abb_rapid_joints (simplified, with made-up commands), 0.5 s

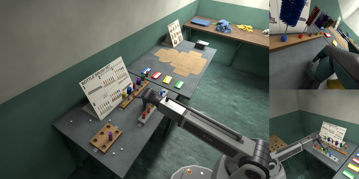R joints 5 90 121 -34 -74 67, 704 -149 21, 0 -1 -100, 38 -92 0, 14, tips 15 25 122, 15 70 123, 6 36 87, -9 31 79, -18 32 70. Torso joints 503. Base. Camera 353 583 874, 39 -64 -66, -82 -57 6
MoveAbsJ [4.9,89.7,121.0,-34.1,-73.8,67.5], v10, fine, tool0;
g_MoveTo 13.7;
Set_thumb [14.8,24.6,121.8];
Set_index [15.1,70.3,123.0];
Set_middle [6.0,36.3,87.0];
Set_ring [-8.7,31.5,78.6];
Set_little [-18.1,31.8,70.3];
Set_torso [503.4];
Set_base [0.0,0.0,0.0];

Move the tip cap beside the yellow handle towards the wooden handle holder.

MoveAbsJ [4.9,89.3,121.2,-34.1,-73.4,67.8], v20, fine, tool0;
g_MoveTo 13.6;
Set_thumb [14.6,24.6,121.9];
Set_index [15.0,71.1,123.1];
Set_middle [6.0,36.4,87.1];
Set_ring [-8.7,31.3,78.0];
Set_little [-17.9,32.0,71.0];
Set_base [-0.1,0.1,0.0];
